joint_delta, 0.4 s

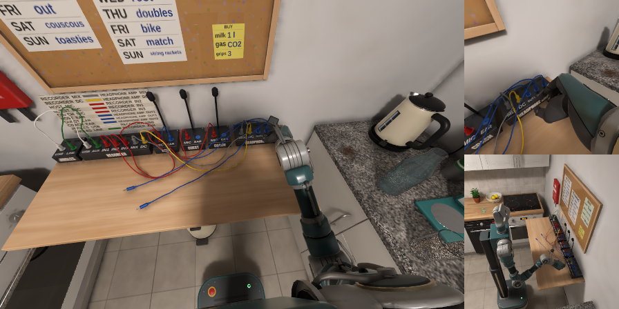R joints 8 18 -4 121 -1 -72 79, 575 -204 1050, 60 40 -69, 60 -80 6, 7, tips 14 31 124, 15 63 125, 6 43 74, -9 40 66, -21 39 59. Torso joints 812. Base. Head -7 52. Camera 127 -13 1527, 62 -7 -78, -12 -99 0

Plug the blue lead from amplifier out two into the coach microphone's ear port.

R545468365523469428441499t500500500i499499500m500500499r500500500l500500500 T501 B500500500
